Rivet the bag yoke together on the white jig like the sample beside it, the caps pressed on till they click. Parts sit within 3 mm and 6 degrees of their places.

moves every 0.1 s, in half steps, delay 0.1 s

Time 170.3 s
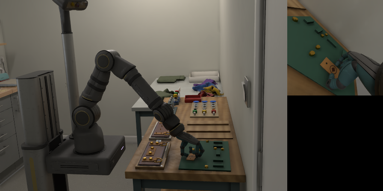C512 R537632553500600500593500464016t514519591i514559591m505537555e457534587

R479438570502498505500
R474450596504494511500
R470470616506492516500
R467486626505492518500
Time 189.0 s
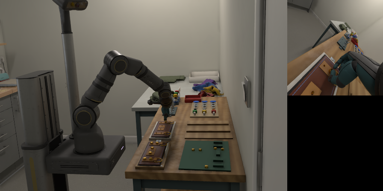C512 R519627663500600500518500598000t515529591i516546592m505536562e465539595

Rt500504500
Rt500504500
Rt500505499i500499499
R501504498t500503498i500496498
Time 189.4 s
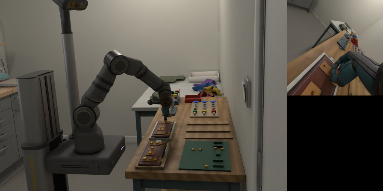C512 R519627663500600500518500598000t515533591i516543592m505536562e465539595

R501510498t501506496i501492495m500500497
R501516498t500501499i500497498
R499520497
R499520497i500498499m500500497
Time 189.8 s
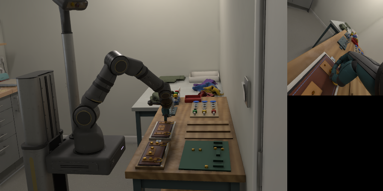C512 R519628663500600500518500598000t515534590i516542591m505536560e466539595

R499524497t503513492i503488492
R501526498t505523482i506479481
R501530498t507529475i507475474m500500498
Rm500500498
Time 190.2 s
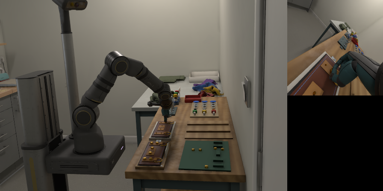C512 R519629664500600501519499598000t515534589i516542590m505537557e467540595

Rm500500497
hold
Rm500501498
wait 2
R500514496t506525479i506477478
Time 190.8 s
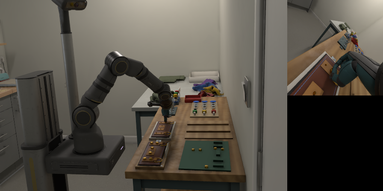C512 R519629664501600501519499598000t515535589i516542590m506538553e467540595

R501496494t503513491i503489491m500499504
R503478484t500496500i499506500m500500505
R508462468t500489503i498513502m500499505
R515452437500504500500i498513502m500500502
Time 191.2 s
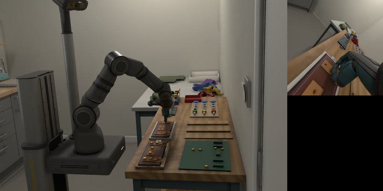C512 R519627662500600500518500598000t515531589i516547590m506537558e465539594

R522458407500506500500t500492502m500499504
R528474379500510500500t500497500m500500504e466480469
R533486364500512500500
R534496357500512500500
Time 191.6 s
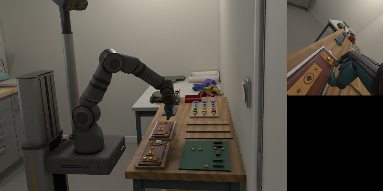C512 R523622646500600501523499597009t515524591i514556591m506536562e459536589

R535498355500512500500
R534500353499512502500
R533500355499512502500
R536500354499512502500
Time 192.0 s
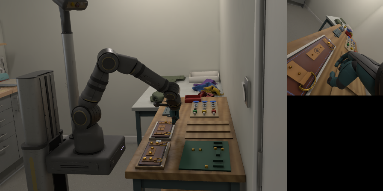C512 R529622623500600501529499596010t515524591i514556591m506537562e458535584

R535500355500512500500
R535500355498512499500
R533502355498512499500
R535502355498514499500
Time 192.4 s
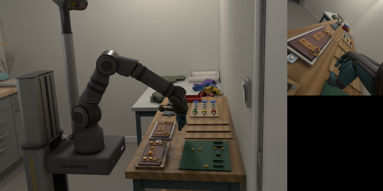C512 R534622600500600500535500594010t515524591i514556591m506537562e459537577

R535504355500514500500
R532512365500514500500
R528520381500510500500
R520530412
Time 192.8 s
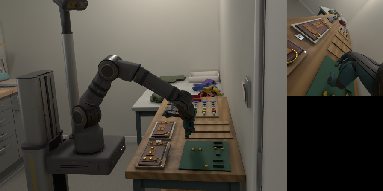C512 R540623579500600501542499591010t515524591i514556591m506537562e463542570

R513536442
R506528472
R503516488
hold
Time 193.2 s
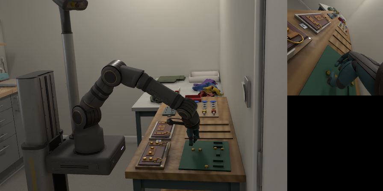C512 R541628571500600501543499590010t515524591i514556591m506537562e466546566

hold
hold
R500512500
R500522500
R500530500
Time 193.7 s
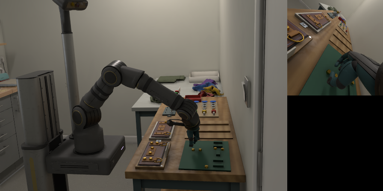C512 R541629571500600500543500590010t515524591i514556591m506537562e466547566

R500530500
R500526500
R500520500
hold
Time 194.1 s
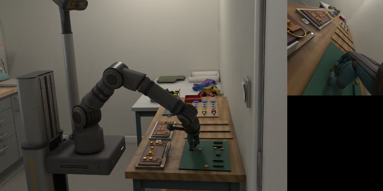C512 R541634571500600500543500590010t515524591i514556591m506537562e467548565

R500506500498500499500
hold
Rt500503499i500497500
R501500498t500505500i500495501
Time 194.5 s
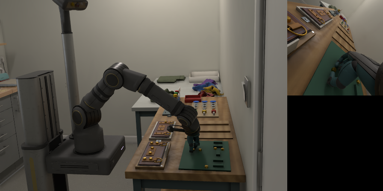C512 R541634571500600500543500590010t515524591i514556591m506537562e468548565

hold
Ri500495500
Ri501495500
Rt500498499i500498499
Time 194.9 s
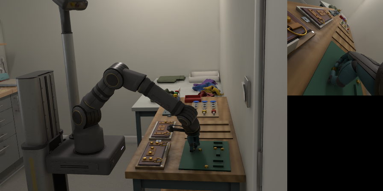C512 R541634571500600500543500590003t515528591i515550592m506537562e468548565

Rt500499498m500500498
Rt500503498i500497499m500500497
hold
Rm500500497
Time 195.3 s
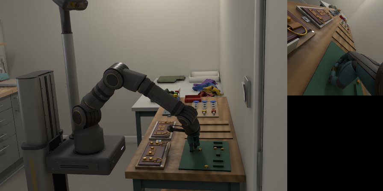C512 R541634571500600500543500590003t514527590i515549591m506537560e468548565

hold
Rt501502499m500500498
hold
R500498500
R500496500
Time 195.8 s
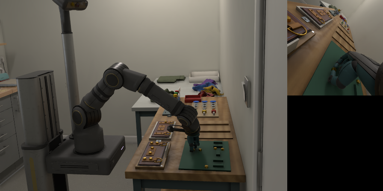C512 R541634571500600500543500590003t515527590i515549592m506537557e468548565

R499484502
R498468504
R494450519
R486438544
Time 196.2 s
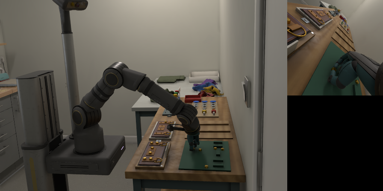C512 R541632572500600500543500590003t515527590i515549592m506537557e466547566

R477438575
R468452604
R463472621
R460486631
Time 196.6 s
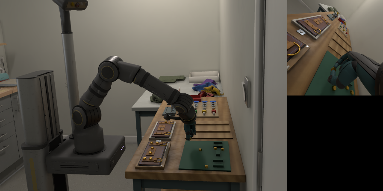C512 R538623583501600499543500590003t515527590i515549592m506537557e460539573

R459496633
R459498635502500501500
R457500634
R457498634
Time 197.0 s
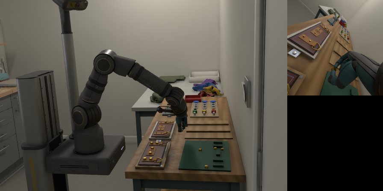C512 R531622605500600500543500590003t515527590i515549592m506537557e455534581

R457500634
R459498635
R459498635
R459498635
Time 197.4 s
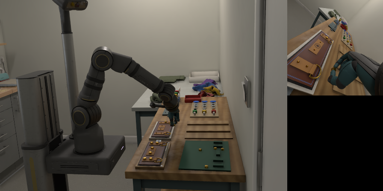C512 R525622626500600500543500590003t515527590i515549592m506537557e451532587

R459500635
R459500635
R461506629
R463512620
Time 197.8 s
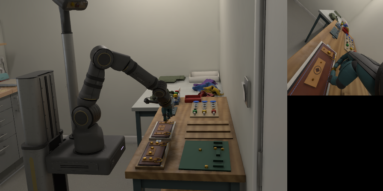C512 R518622648500600499543501590003t515527590i515549592m506537557e452532593

R470520596
R480526568
R489526539
R494518517
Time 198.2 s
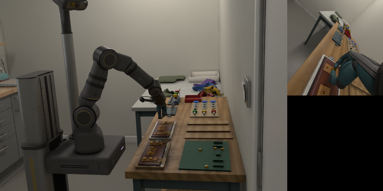C512 R513625662500600499543500590003t515527590i515549592m506537557e454533596

R498508505
hold
hold
R502504496
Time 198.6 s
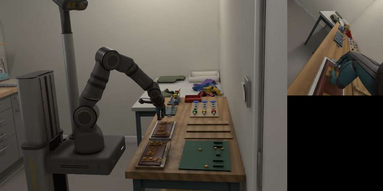C512 R513627664500600500543500590003t515527590i515549592m506537557e456534597

R502508496502500501500
R500512496
R500512496
R500510496
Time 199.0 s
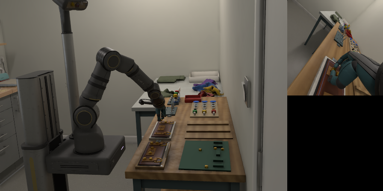C512 R513629664500600500543500590003t515527590i515549592m506537557e458535597

hold
R501504498
R502502501
R503502503
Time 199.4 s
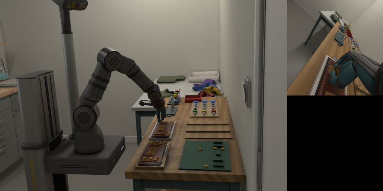C512 R513630664500600501543500590003t515527590i515549592m506537557e458535596

Rt500501500i501497498
hold
R499502497
hold
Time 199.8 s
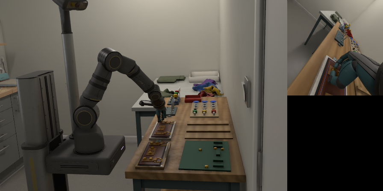C512 R513630665500600501543500590003t515527590i516548591m506537557e459535597

hold
R500502496
hold
R501500498
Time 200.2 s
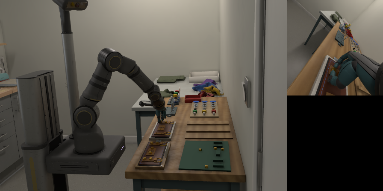C512 R513630664500600501543500590003t515527590i516548591m506537557e459535597

hold
hold
hold
Rt500501500i500499500
Rt500501500i500499500
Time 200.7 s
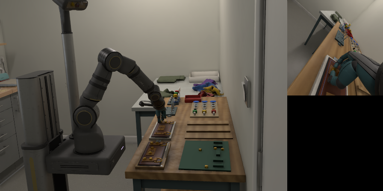C512 R513630664500600501543500590003t515526590i516548591m506537557e459535597

Rt500499500i500501500
Rt500498500i500502500
Rt500497500i500503500
Rt500497500
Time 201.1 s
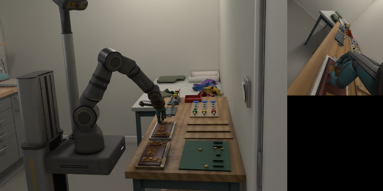C512 R513630664500600501543500590006t515525590i516550591m506537557e459535597

Rt500499500i500503500m500500502
Ri499503500m500500503
Rt500501500m500500504
hold
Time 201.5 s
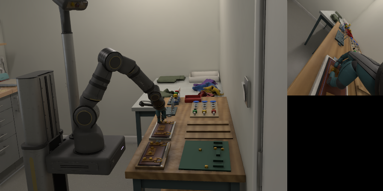C512 R513630664500600501543500590009t515524590i515554592m506536560e459535597

Rm500500502
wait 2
R501492498
R501486498
R502482496
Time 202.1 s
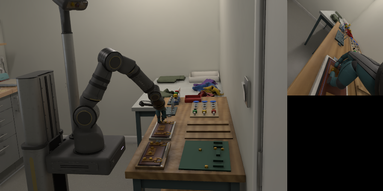C512 R513630664500600501543500590009t515524590i515554592m506536562e458535597

R500480496
R502486496498500499500
hold
hold
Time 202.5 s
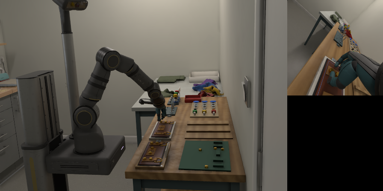C512 R513627664500600500543500590009t515524590i515554592m506536562e457534597

Rt500503500i500497500
Rt500505500i501495500
hold
Ri501495500
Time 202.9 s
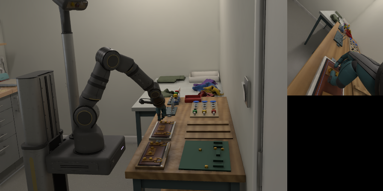C512 R513627664500600500543500590003t515528590i515550592m506536562e457534597

Ri500495500
Rt500501500i500495500
Rt500503500i500495500
Rt500504500
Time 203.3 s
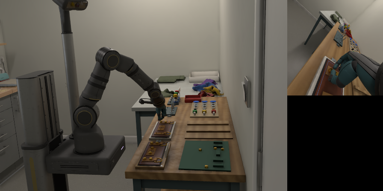C512 R513627664500600500543500590000t515530590i516545592m506536562e457534597

Rt500504500
R499504497t500504500
R499510497t500504500
R499516497t500503498i501496497
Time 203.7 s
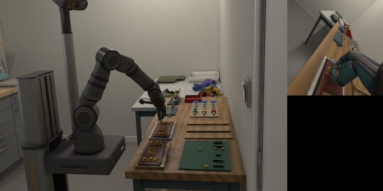C512 R513628664500600500543500590000t515534591i516544592m506536562e457534597

R501520498t500502498i501496498m500500498
R501522498t501507495i502492495
R501524498t503518487i504483486m500500497
R499528497t506527477i507476476m500500497
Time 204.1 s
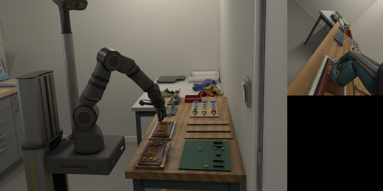C512 R513629664501600500543500590000t514534589i516542590m506536560e458535597

R499530497t507528475i507475474
Ri507475475m500500497
hold
Rm500500497
hold
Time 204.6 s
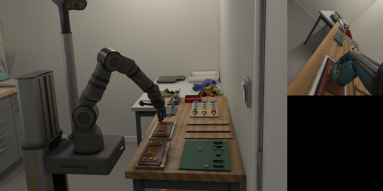C512 R513629664501600501543499590000t515535589i516542589m506537555e459535597

Rm500500498
Rm500501498
R499520497t505525479i506477478m500501500
R499504497t503513491i503489491m500500503
R501488492t500495501i499506500m500498506
R506470483t500489502i498513502
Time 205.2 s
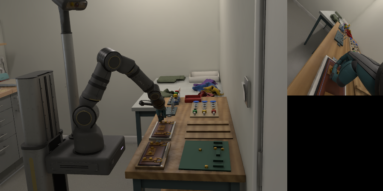C512 R513629664500600500543500590000t515535588i516543589m506536556e458535597

R515456458m499500503
R526454428500500500500m499500502
R536466400m500501503
R543480381m500501503
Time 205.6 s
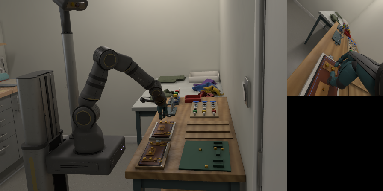C512 R516623655500600500543500590009t515524591i514555591m505536560e453533594

R548490370t500499500
R549496367e502500470
R549500367
R549500367
